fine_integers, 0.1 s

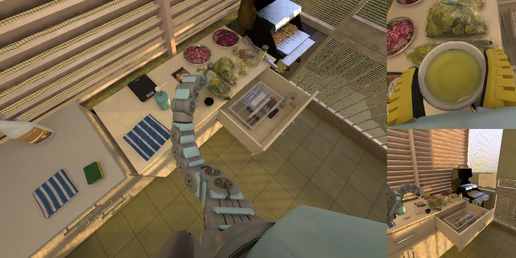R 566 -534 1008, 12 -81 -57, -99 -15 0, 83. Base. Camera 257 -42 1619, 24 -27 -93, -75 -67 0
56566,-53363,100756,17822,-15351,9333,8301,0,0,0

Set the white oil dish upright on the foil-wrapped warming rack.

56536,-53372,100762,17829,-15349,9335,5709,-620,-4541,255
